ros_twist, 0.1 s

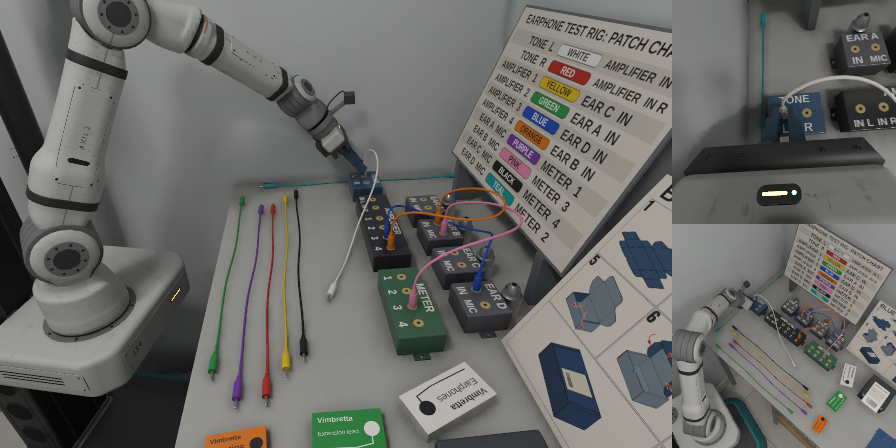R 553 394 866, 63 16 -76, 25 -97 1, 10. Camera 640 -533 1281, -14 84 -53, 99 15 -1

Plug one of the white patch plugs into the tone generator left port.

twist: {linear: {x: 0.001, y: 0.001, z: -0.029}, angular: {x: 0.00, y: 0.00, z: 0.00}}
gripper: {position: 0.000}
